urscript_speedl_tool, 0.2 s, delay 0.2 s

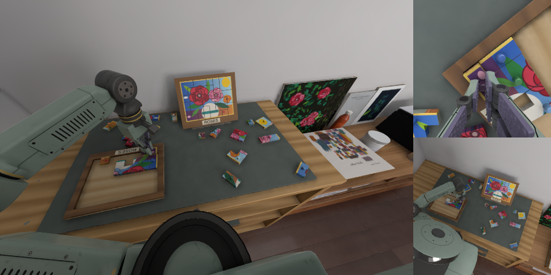R -225 411 329, 0 100 0, -43 0 -90, 9. Base. Camera 465, 0 73 68, 100 0 0

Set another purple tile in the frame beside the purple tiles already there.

speedl(in_tool([0.000, -0.001, 0.007, 0.00, 0.00, 0.00]), a=5)
rq_move(204)
set_base([0.000, 0.000, 0.00])
